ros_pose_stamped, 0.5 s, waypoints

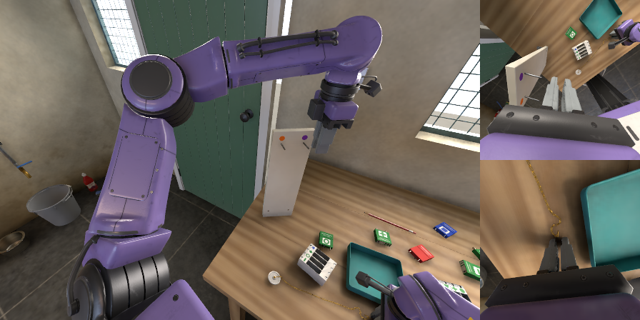R 456 -126 12, 0 0 -100, 98 22 0, 11. L 527 180 403, 0 0 -100, -67 -75 0, 13. Base. Camera 112 59 670, 56 53 -63, 69 -73 0
right_pose: {position: {x: 0.4560, y: -0.1262, z: 0.0120}, orientation: {x: -0.626, y: -0.780, z: -0.001, w: 0.000}}
right_gripper: {position: 0.0106}
left_pose: {position: {x: 0.5265, y: 0.1800, z: 0.4032}, orientation: {x: -0.934, y: 0.357, z: 0.000, w: 0.000}}
left_gripper: {position: 0.0127}
base: {forward: 0.0000, left: 0.0000, turn_left: 0.000}

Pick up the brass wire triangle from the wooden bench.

right_pose: {position: {x: 0.4542, y: -0.1212, z: 0.0119}, orientation: {x: -0.628, y: -0.778, z: -0.001, w: 0.000}}
left_pose: {position: {x: 0.5271, y: 0.1810, z: 0.4031}, orientation: {x: -0.934, y: 0.357, z: -0.001, w: 0.000}}
